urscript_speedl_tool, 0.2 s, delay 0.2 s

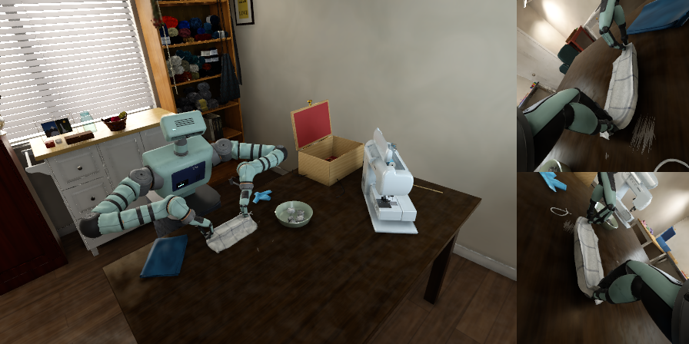R -287 791 941, 0 100 0, 100 0 1, 0, tips 14 39 104, 16 50 105, 5 42 105. L -127 788 1075, 0 100 0, 5 0 100, 0, tips 13 -34 105, 17 -44 106, 4 -42 105. Base. Camera 845, -4 47 88, 100 8 0

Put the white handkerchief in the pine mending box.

speedl(in_tool([0.015, -0.035, 0.003, 0.01, 0.01, -0.03]), a=5) # right
rq_move(254) # right
set_thumb([0.000, 0.000, 0.000]) # right
set_index([0.000, 0.000, 0.000]) # right
set_middle([0.000, 0.000, 0.000]) # right
speedl(in_tool([0.033, 0.016, 0.003, 0.00, 0.00, 0.04]), a=5) # left
rq_move(254) # left
set_thumb([0.000, 0.000, 0.000]) # left
set_index([0.000, 0.000, 0.000]) # left
set_middle([0.000, 0.000, 0.000]) # left
set_base([0.000, 0.000, 0.00])
